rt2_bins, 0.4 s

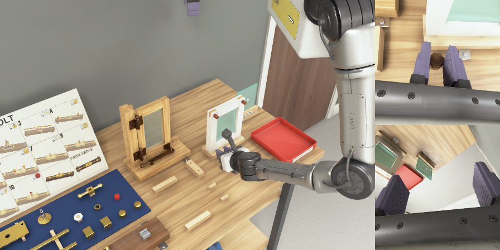R 297 -342 438, 0 0 -100, 0 -100 0, 94. L 230 24 55, 31 -83 -47, -94 -35 0, 21. Camera 461 921 977, -9 -75 -65, -99 12 0

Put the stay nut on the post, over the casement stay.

0 128 128 128 128 128 128 0 210 108 143 127 127 202 254
